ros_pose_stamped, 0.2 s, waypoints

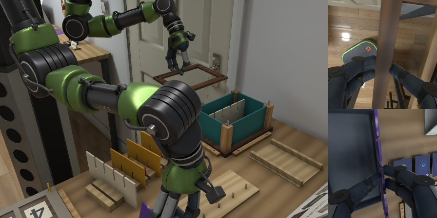R 562 -460 113, -12 -40 -91, -55 -74 39, 0, tips 0 -8 145, 12 8 146, -12 8 146. L 396 228 143, 0 0 -100, 81 -58 0, 17, tips 0 18 145, 12 -16 146, -12 -16 146. Base. Camera 658 -795 566, -26 83 -49, 96 29 -2
right_pose: {position: {x: 0.5621, y: -0.4599, z: 0.1125}, orientation: {x: 0.932, y: -0.293, z: 0.005, w: 0.213}}
right_gripper: {position: 0.0000}
right_thumb: {thumb_x: 0.0000, thumb_y: -0.0079, thumb_z: 0.1447}
right_index: {index_x: 0.0115, index_y: 0.0078, index_z: 0.1462}
right_middle: {middle_x: -0.0115, middle_y: 0.0076, middle_z: 0.1464}
left_pose: {position: {x: 0.3956, y: 0.2279, z: 0.1431}, orientation: {x: -0.890, y: -0.456, z: 0.000, w: 0.001}}
left_gripper: {position: 0.0170}
left_thumb: {thumb_x: 0.0000, thumb_y: 0.0181, thumb_z: 0.1452}
left_index: {index_x: 0.0115, index_y: -0.0157, index_z: 0.1464}
left_middle: {middle_x: -0.0115, middle_y: -0.0163, middle_z: 0.1460}
base: {forward: 0.0000, left: 0.0000, turn_left: 0.000}

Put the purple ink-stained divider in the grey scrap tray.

right_pose: {position: {x: 0.5644, y: -0.4613, z: 0.1001}, orientation: {x: 0.932, y: -0.292, z: 0.003, w: 0.213}}
right_thumb: {thumb_x: 0.0000, thumb_y: 0.0059, thumb_z: 0.1380}
right_index: {index_x: 0.0115, index_y: -0.0049, index_z: 0.1405}
right_middle: {middle_x: -0.0115, middle_y: -0.0044, middle_z: 0.1403}
left_pose: {position: {x: 0.3956, y: 0.2279, z: 0.1433}, orientation: {x: -0.892, y: -0.452, z: -0.001, w: 0.000}}
left_gripper: {position: 0.0028}
left_thumb: {thumb_x: 0.0000, thumb_y: -0.0042, thumb_z: 0.1359}
left_index: {index_x: 0.0115, index_y: 0.0036, index_z: 0.1381}
left_middle: {middle_x: -0.0115, middle_y: -0.0013, middle_z: 0.1406}
base: {forward: 0.0004, left: -0.0001, turn_left: 0.000}
